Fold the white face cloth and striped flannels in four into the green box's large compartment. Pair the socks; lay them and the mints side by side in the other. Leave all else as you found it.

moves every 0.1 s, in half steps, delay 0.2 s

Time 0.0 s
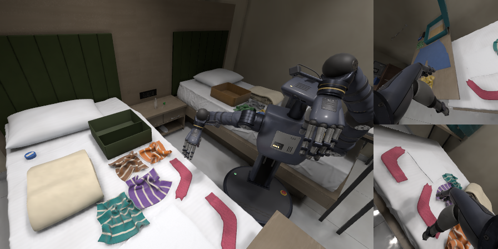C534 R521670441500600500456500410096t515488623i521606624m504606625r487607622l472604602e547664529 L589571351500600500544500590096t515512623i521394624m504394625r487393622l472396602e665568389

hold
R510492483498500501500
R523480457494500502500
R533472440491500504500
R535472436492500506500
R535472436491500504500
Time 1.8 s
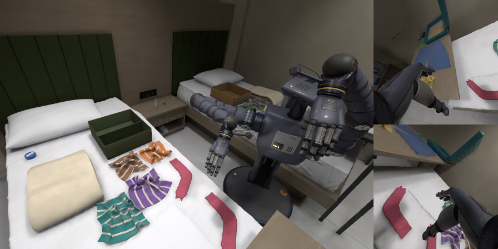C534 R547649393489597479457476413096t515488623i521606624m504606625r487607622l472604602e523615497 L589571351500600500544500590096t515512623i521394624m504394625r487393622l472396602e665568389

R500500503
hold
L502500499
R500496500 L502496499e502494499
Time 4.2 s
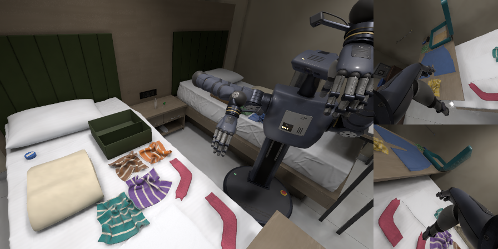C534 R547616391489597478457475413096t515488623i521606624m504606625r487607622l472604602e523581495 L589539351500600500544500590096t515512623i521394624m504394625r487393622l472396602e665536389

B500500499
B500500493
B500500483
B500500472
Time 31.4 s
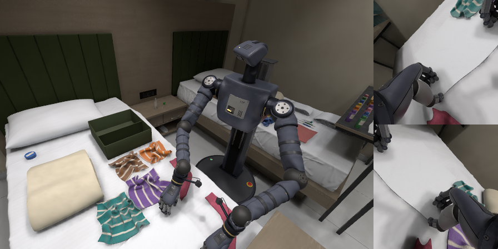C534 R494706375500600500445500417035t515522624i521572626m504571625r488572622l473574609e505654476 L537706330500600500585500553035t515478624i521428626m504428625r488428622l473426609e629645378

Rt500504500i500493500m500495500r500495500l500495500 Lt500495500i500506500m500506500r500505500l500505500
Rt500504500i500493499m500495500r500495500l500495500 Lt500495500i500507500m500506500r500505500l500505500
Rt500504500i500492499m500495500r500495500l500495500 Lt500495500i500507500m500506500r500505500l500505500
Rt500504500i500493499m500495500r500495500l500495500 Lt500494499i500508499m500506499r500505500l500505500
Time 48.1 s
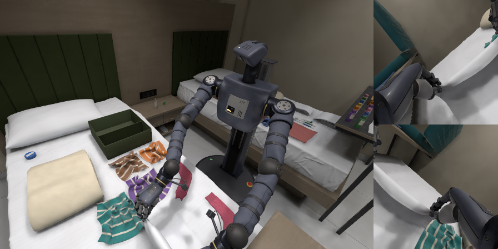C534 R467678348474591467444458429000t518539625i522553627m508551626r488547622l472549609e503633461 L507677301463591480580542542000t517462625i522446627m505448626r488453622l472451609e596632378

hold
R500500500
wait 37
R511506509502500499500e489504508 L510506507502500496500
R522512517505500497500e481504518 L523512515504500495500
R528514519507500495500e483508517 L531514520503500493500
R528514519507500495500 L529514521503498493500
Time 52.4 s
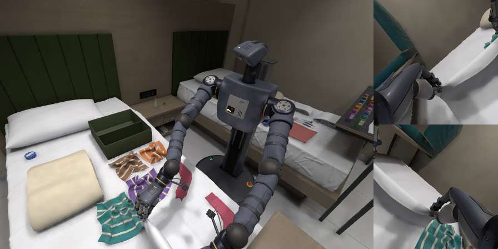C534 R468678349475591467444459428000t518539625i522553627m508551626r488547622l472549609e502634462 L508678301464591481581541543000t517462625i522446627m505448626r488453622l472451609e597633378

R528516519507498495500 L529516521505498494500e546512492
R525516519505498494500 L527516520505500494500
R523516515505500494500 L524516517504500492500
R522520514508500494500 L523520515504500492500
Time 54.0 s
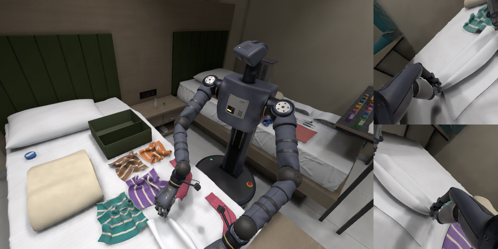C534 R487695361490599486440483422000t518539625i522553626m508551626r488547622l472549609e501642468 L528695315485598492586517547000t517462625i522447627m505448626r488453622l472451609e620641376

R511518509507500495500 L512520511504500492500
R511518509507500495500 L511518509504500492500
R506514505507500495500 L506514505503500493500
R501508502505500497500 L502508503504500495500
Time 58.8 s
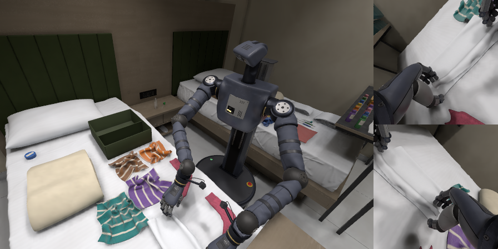C534 R497699369500600500439500420043t515518624i521576625m504576625r487576621l472578609e498638468 L538699322500600500587500549043t515482624i521425626m504424625r487424622l473422610e626641376

R503462505 L502460503
R505462504 L505462504
R504464502 L503464505
R501476502 L501476502
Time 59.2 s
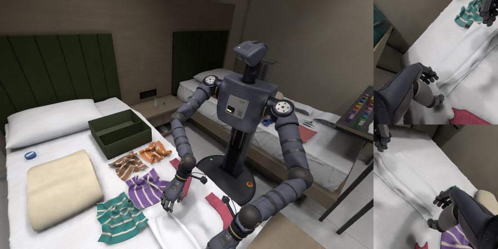C534 R498690370500600500439500420043t515518624i521576625m504576625r487576621l472578609e495635469 L539690323500600500587500548043t515482624i521425626m504424625r487424622l473422610e629638374

R501492502
hold
hold
R496496501500494500500t500498500i500502500m500502500r500502500l500502500 L512478528500502503500
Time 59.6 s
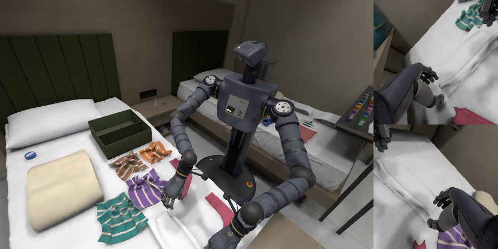C534 R498686370500600500439500420043t515518624i521576625m504576625r487576621l472578609e493633469 L539686324500600500587500548043t515482624i521425626m504424625r487424622l473422610e630636373

R492492503500488500500 L524456554497506507500
R492488503500488500500 L533446565497506510500
R494490502497488500500 L532448566499506508500
R491492501499488498500 L531450564497508507500
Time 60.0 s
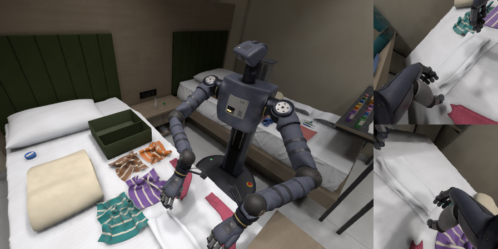C534 R497685371500600501443501418045t515517624i521577625m504577625r487577621l472579609e492633470 L541681329498600499588503547043t515482624i521425626m504424625r487424622l473422610e637636373

R491492504500488500500 L528450564497508507500
R491490504500486500500 L528448564499508508500
R492490503500486500500e486488508 L531448564499508508500
R490492503500488500500 L531448564499506508500
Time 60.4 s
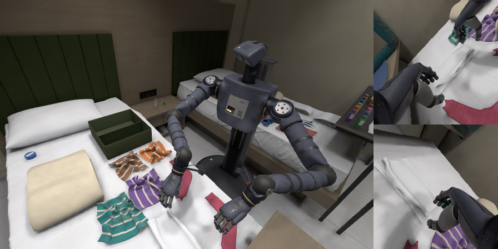C534 R495683371500600500452500412046t515516624i521577625m504578625r487578621l472580609e490632472 L548669345491599496590510541043t515482624i521425626m504424625r487424622l473422610e651632375

R491492501500488500500 L529448565497506507500
R492492503500488500500 L528448564497508507500
R489490505500488500500 L528448564497508507500
R489490505500488500500 L528448564499508508500
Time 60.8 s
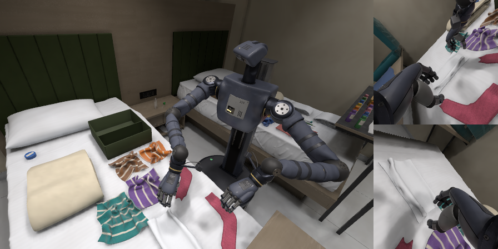C534 R493681372500600500461500408046t515516624i521577625m504578625r487578621l472580609e487630473 L555657358484599494592517537043t515482624i521425626m504424625r487424622l473422610e662627377

R491490501500488500500 L528450564499508508500
R491490501500488500500 L528450564497506507500
R491492504500488500500 L527452559497506507500
R495496503 L517472537
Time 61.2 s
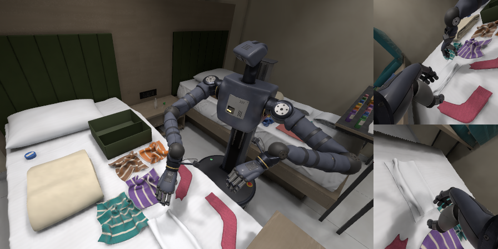C534 R491679372500600500469500405046t515516624i521577625m504578625r487578621l472580609e485629475 L560646372478597493592523531043t515482624i521425626m504424625r487424622l473422610e672618379

L506492513
hold
hold
R500500500498498501500
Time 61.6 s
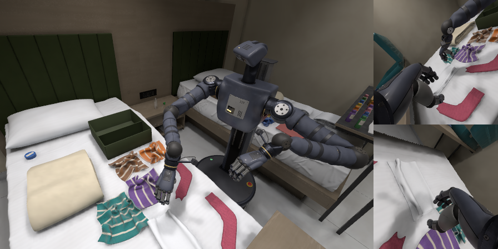C534 R490678373500600500473500404046t515516624i521577625m504578625r487578621l472580609e484628476 L563641379476597492592526529043t515482624i521425626m504424625r487424622l473422610e677612381

hold
R500500500500500500500
L497498500
hold
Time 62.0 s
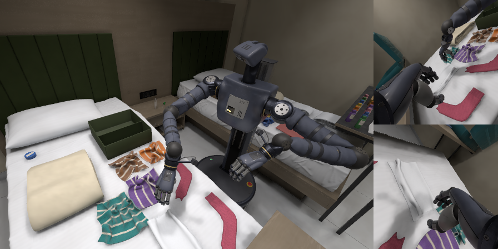C534 R490679373500600500474500403046t515516624i521577625m504578625r487578621l472580609e484629476 L563641379476597492592525529043t515482624i521425626m504424625r487424622l473422610e677612381

hold
hold
B500500501
R498500501 B500500502
R497500502 L503500500 B500500503
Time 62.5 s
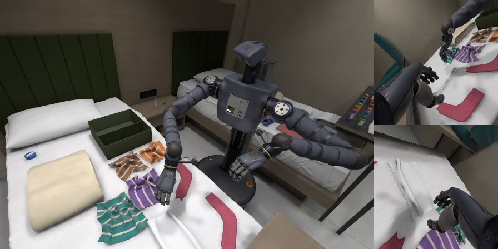C534 R490679373500600500474500404046t515516624i521577625m504578625r487578621l472580609e484629476 L563641379476597492592525529043t515482624i521425626m504424625r487424622l473422610e677612381

R496500505 L504500499 B500500504
R495500506500502500500 L504500499 B500500506
R493500507 L506500498500498500500 B500500507
R491500509500502500500 L506500498 B500500509
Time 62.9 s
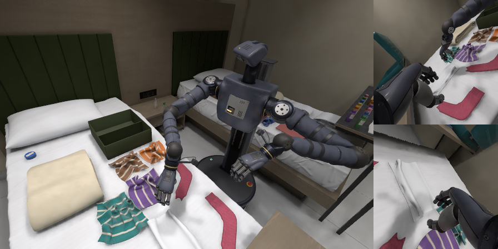C534 R491679372500600500474500403046t515516624i521577625m504578625r487578621l472580609e484629476 L565641378476597492592525530043t515482624i521425626m504424625r487424622l473422610e678612382

R488500511 L504500499 B500500510
R485500510500504500500 L504500499 B500500511
R483498514 L504498499500498500500 B500500512
R482498515500504500500 L504498499 B500500513
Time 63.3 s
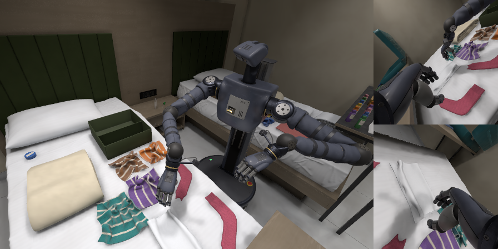C534 R492679371500600500476500403046t515516624i521577625m504578625r487578621l472580609e484629475 L569641377476597491591525533043t515482624i521425626m504424625r487424622l473422610e682610385

R478500518500506500500 L504500499 B500500514
R478500521500506500500 L504500499 B500500515
R476500522500506500500 L504500499500498500500 B500500517
R475500523502506499500e483494522 L506500501 B500500518
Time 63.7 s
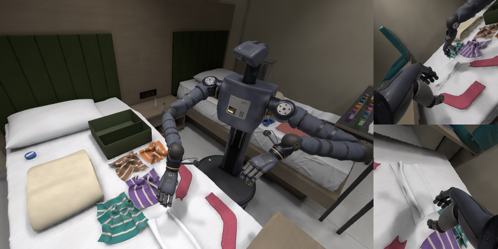C534 R493679370500600500476500403046t515516624i521577625m504578625r487578621l472580609e482629473 L574641376476597490589525537043t515482624i521425626m504424625r487424622l473422610e688609389

R473500524502506499500e482494523 L506500501 B500500519
R468500525500506500500e481498525 L504500499 B500500519
R465502527500508500500e481500528 L503500500 B500500520
R466500529500508500500 L503500500498498501500 B500500521
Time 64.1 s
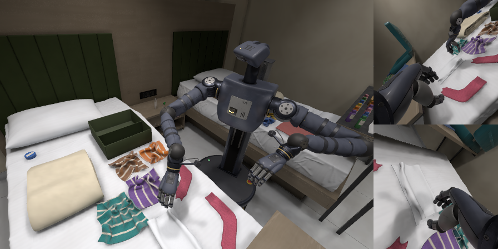C534 R494679370500600500477500403046t515516624i521577625m504578625r487578621l472580609e480629472 L583641375477597489587525543043t515482624i521425626m504424625r487424622l473422610e695607395

R468500530500508500500 L503500500 B500500522
R465500530500508500500 L504500499 B500500523
R461500532500508500500 B500500523
R460500533500508500500 L503500500 B500500523
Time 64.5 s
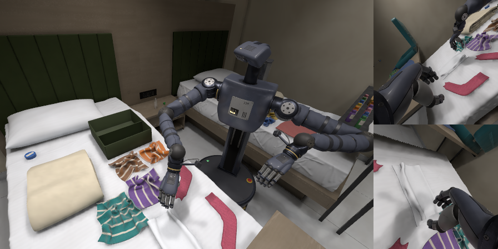C534 R495679369500600500477500403046t515516624i521577625m504578625r487578621l472580609e477629470 L592641374478596486583526549043t515482624i521425626m504424625r487424622l473422610e702606402

R460498533500510500500 B500500524
R460498533500510500500 B500500525
R458500534500508500500 L502500499 B500500525
R457502536502510499500 B500500524
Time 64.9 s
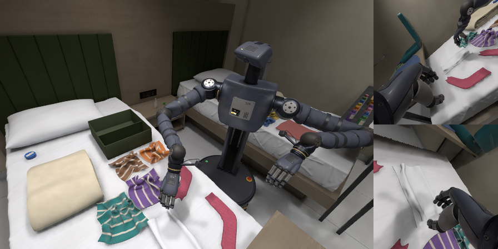C534 R496678368500600500477500403046t515516624i521577625m504578625r487578621l472580609e475629469 L601641374479597485579526555043t515482624i521425626m504424625r487424622l473422610e709605410

R455500537502510499500e478490538 B500500524
R456500538500510500500e476488539 B500500525
R458500537500510500500 L501500502500498500500 B500500525
R459502536500510500500 B500500525
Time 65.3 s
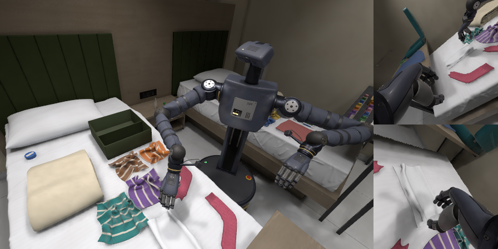C534 R495678368501600500478500403046t515516624i521577625m504578625r487578621l472580609e472628468 L611641374480597483575526561043t515482624i521425626m504424625r487424622l473422610e715605419

R457500536500510500500 L500498500 B500500524
R457498536500510500500 B500500524
R457498536501508502500 B500500524
R458500534501508502500 B500500523
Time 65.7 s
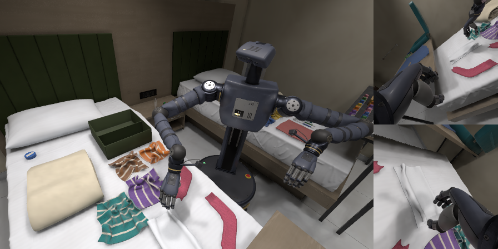C534 R496679368501600500477500403046t515516624i521577625m504578625r487578621l472580609e469627467 L619641375481597482570526566043t515482624i521425626m504424625r487424622l473422610e721604428

R458500534502510499500 L497500500 B500500522
R458500534502510499500 L497500500500502500500 B500500522
R460502533500508500500 L497500500 B500500522
R463500531500508500500 B500500521
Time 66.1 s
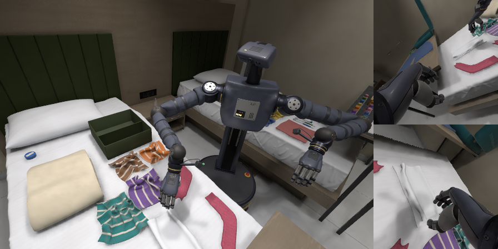C534 R495678369500600500477500403046t515516624i521577625m504578625r487578621l472580609e467625466 L628641377482597481565526571043t515482624i521425626m504424625r487424622l473422610e725605436

R463500531500510500500 L497500500 B500500520
R463500531500508500500 B500500519
R465500530500508500500 L494500499 B500500518
R466498529500508500500e485480530 L494498499500502500500 B500500517
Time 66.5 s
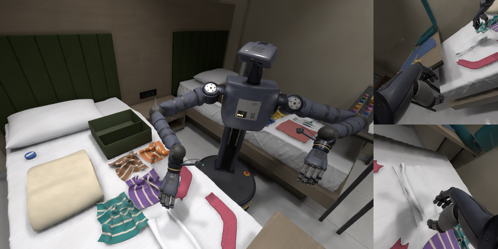C534 R495679369500600500477500403046t515516624i521577625m504578625r487578621l472580609e466623466 L635641379484596480561526575043t515482624i521425626m504424625r487424622l473422610e729606444

R467500526500506500500 B500500516
R468500525500506500500 L497500500 B500500515
R473500524500506500500 L494500499 B500500513
R475500523500506500500 L494500499 B500500512
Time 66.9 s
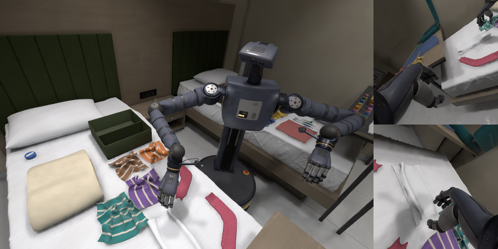C534 R494679369500600500477500403046t515516624i521577625m504578625r487578621l472580609e464620466 L641641381484596479558526577043t515482624i521425626m504424625r487424622l473422610e731607450

R475500520502506499500 L496500498500502500500 B500500511
R478500518500506500500 L497500500 B500500510
R482500515500504500500 L497500500 B500500509
R482500515500504500500 L496500498 B500500508
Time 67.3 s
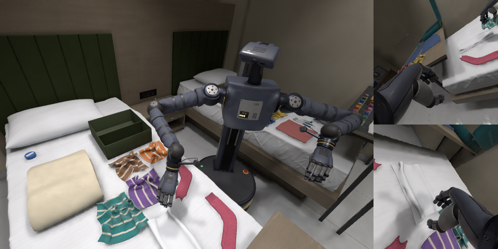C534 R493678370501600500476500403046t515516624i521577625m504578625r487578621l472580609e463618466 L644641382485596478555526579043t515482624i521425626m504424625r487424622l473422610e732608454

R485500513 L496500498 B500500506
R486500512500504500500 L493500497500502500500 B500500504
R488500511 L493500497 B500500503
R490500507 L496500498
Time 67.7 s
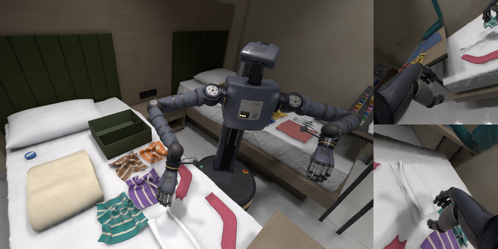C534 R493679371501600500475500403046t515516624i521577625m504578625r487578621l472580609e463616466 L645641382485597478554526580043t515482624i521425626m504424625r487424622l473422610e733610456

R493500505 L496500498500502500500
R495500503500502500500 L496500498
R497500502 L497500500
R497500502 L497500500
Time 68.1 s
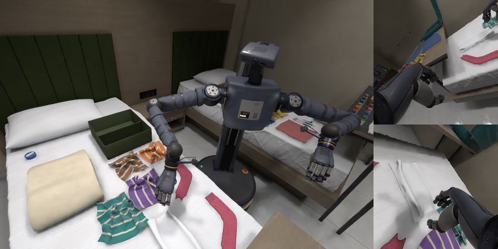C534 R491679372501600500475500403046t515516624i521577625m504578625r487578621l472580609e462615468 L645641382485597478555526579043t515482624i521425626m504424625r487424622l473422610e733611455

hold
hold
hold
R497510495497484500500
R493518490494470499500
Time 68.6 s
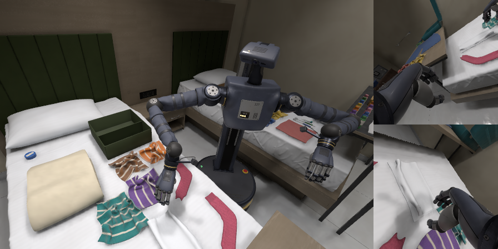C534 R490679373501600500474500403046t515516624i521577625m504578625r487578621l472580609e462615468 L644641382485597479555526579043t515482624i521425626m504424625r487424622l473422610e732612454

R489524488494464499500
R489524488494464499500
R492522489494464499500
R492522489494464499500
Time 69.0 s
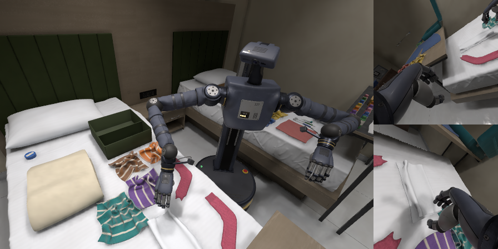C534 R489682371501600497492497400046t515516624i521577625m504578625r487578621l472580609e462615469 L644641382485597478555526579043t515482624i521425626m504424625r487424622l473422610e732612454

R491522487494464499500
R491522487493462497500
R491522487492462499500
R489522488493464500500
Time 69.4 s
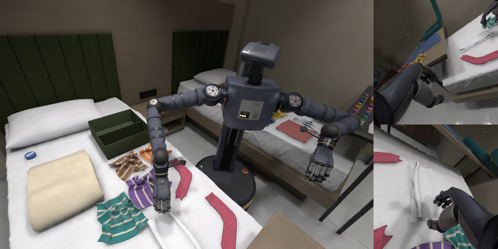C534 R487687368503600494519494402046t515516624i521577625m504578625r487578621l472580609e462616468 L644641382485597478555526579043t515482624i521425626m504424625r487424622l473422610e732612454

R491522487494464499500
R492524489494462499500
R492524489494462499500
R492522489494466499500
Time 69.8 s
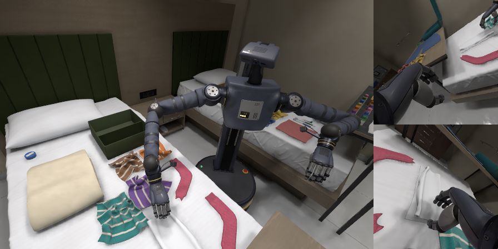C534 R485692365507599491545489411046t515516624i521577625m504578625r487578621l472580609e464621464 L644641382485597478555526579043t515482624i521425626m504424625r487424622l473422610e732612454

R495522493496478501500
R499524498
R500524500
R500524500
